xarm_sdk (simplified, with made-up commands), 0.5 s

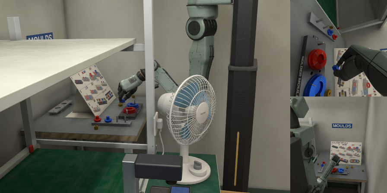R 542 -81 887, 54 -27 -80, 53 84 7, 3, tips 20 41 148, 21 72 150, 9 54 76, -13 51 67. Base. Camera -149 1437 1371, 33 -90 -27, -94 -33 -3
arm.set_servo_cartesian([542.1, -81.4, 886.7, 174.8, 36.5, 144.6])
arm.set_gripper_position(20)
arm.move_thumb(19.8, 40.8, 148.2)
arm.move_index(21.3, 71.6, 149.6)
arm.move_middle(8.5, 53.7, 75.8)
arm.move_ring(-13.4, 51.3, 67.4)
base.move(0.0, 0.0, 0.0)

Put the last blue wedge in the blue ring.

arm.set_servo_cartesian([501.4, -158.6, 873.3, 175.0, 35.8, 158.0])
arm.set_gripper_position(0)
arm.move_thumb(20.6, 49.9, 145.6)
arm.move_index(23.0, 63.4, 147.6)
arm.move_middle(8.5, 53.8, 76.3)
arm.move_ring(-13.4, 50.5, 67.9)
